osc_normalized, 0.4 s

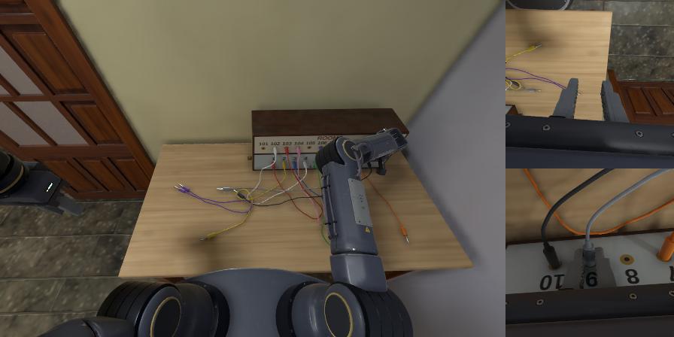R 628 -476 69, 34 1 -94, -3 100 0, 13. L 241 389 384, 10 -1 -99, 4 100 -1, 29. Base. Head 0 52. Camera 47 0 773, 61 0 -79, 0 -100 0

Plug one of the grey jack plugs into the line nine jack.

[-0.004, 0.000, 0.000, 0.000, 0.000, 0.000, 0.48, 0.000, 0.000, 0.000, 0.000, 0.000, 0.000, 0.48, 0.000, 0.000, 0.000, 0.000, 0.000]
